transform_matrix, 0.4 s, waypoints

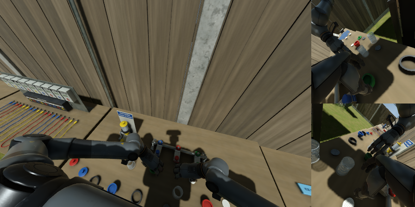R 309 -88 78, 0 0 -100, -5 100 0, 62, tips 17 7 123, 27 86 125, 6 86 124, -16 86 121. L 296 99 91, 0 -1 -100, 18 98 -1, 62, tips 17 -7 124, 27 -86 124, 6 -86 124, -16 -86 121. Base. Camera 130 24 775, 70 21 -68, 29 -96 0
right matrix: -0.999 -0.051 0.005 0.309 -0.051 0.999 -0.002 -0.088 -0.005 -0.002 -1.000 0.078; gripper: 0.062; thumb: 0.017 0.007 0.123; index: 0.027 0.086 0.125; middle: 0.006 0.086 0.124; ring: -0.016 0.086 0.121
left matrix: -0.983 0.182 -0.005 0.296 0.182 0.983 -0.009 0.099 0.003 -0.010 -1.000 0.091; gripper: 0.062; thumb: 0.017 -0.007 0.124; index: 0.027 -0.086 0.124; middle: 0.006 -0.086 0.124; ring: -0.016 -0.086 0.121
base: 0.000 0.000 0.000

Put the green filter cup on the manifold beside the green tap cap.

right matrix: -0.985 -0.172 0.006 0.308 -0.172 0.985 0.001 0.067 -0.006 0.000 -1.000 0.081; gripper: 0.063; ring: -0.016 0.087 0.121
left matrix: -0.950 0.312 -0.005 0.194 0.312 0.950 0.003 0.226 0.006 0.001 -1.000 0.082; index: 0.028 -0.086 0.124
